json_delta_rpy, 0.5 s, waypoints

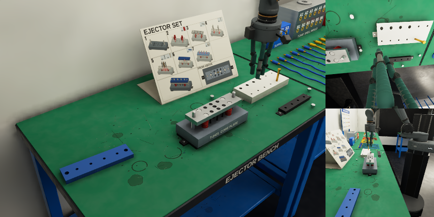R 263 -454 141, -1 0 -100, -35 -94 0, 27. Base. Camera 790 575 722, -13 -82 -56, -99 16 0

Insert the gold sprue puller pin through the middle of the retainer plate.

{"arm": {"position": {"x": -140.9, "y": -105.9, "z": -12.0}, "rotation": {"roll": -0.5, "pitch": -0.4, "yaw": 0.5}}, "base": {"forward": 0.1, "left": 0.0, "turn_left": 0.0}}
